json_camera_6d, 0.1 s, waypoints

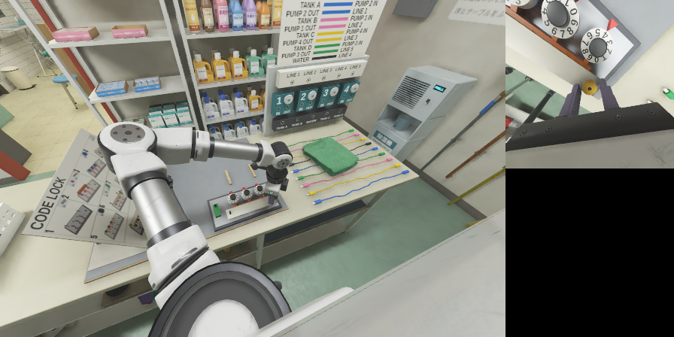R 78 113 666, 0 68 73, 33 -69 64, 34. Base. Camera 630, 0 -68 -73
{"arm": {"position": [0.078, 0.113, 0.666], "rotation": [-0.943, -0.246, 0.224, 0.333, -0.689, 0.644], "gripper": 0.034}, "base": [0.000, 0.000, 0.000]}

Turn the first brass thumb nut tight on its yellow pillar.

{"arm": {"position": [0.079, 0.113, 0.665], "rotation": [-0.962, -0.201, 0.183, 0.272, -0.703, 0.657], "gripper": 0.015}, "base": [0.000, 0.000, 0.000]}
